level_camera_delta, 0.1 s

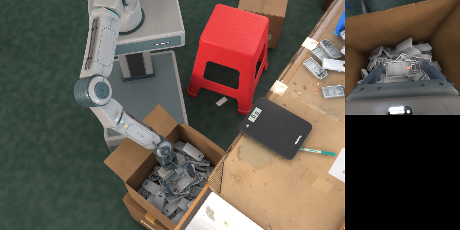R -34 1586 501, 33 87 -37, -74 -1 -68, 110. Camera 2102, -4 89 46, 100 5 0

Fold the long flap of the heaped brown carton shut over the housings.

R496490505
